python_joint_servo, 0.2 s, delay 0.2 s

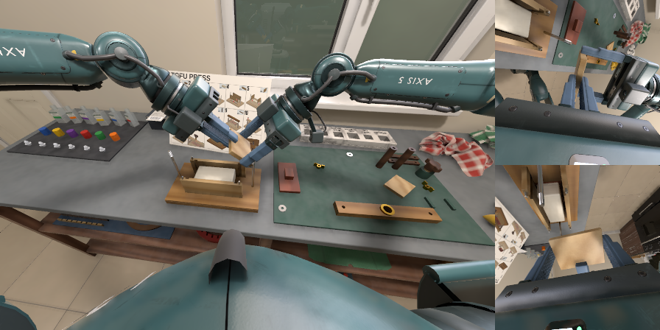R joints 107 47 -99 115 -57 47 149, 403 -25 235, 1 71 -71, -100 0 -1, 82. L joints 122 40 -113 113 -41 42 51, 403 9 259, -1 -70 -72, 0 -72 70, 9. Torso joints 352. Base. Camera 109 -6 481, 69 -6 -72, -8 -100 0
right.servo_j([1.859, 0.817, -1.730, 2.013, -0.999, 0.821, 2.594])
right.gripper.move(0.082)
left.servo_j([2.134, 0.705, -1.980, 1.964, -0.718, 0.734, 0.885])
left.gripper.move(0.009)
torso.move(0.352)
base.move(0.000, 0.000, 0.000)

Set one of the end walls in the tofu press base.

right.gripper.move(0.098)
left.servo_j([2.133, 0.705, -1.979, 1.964, -0.717, 0.733, 0.884])
left.gripper.move(0.000)
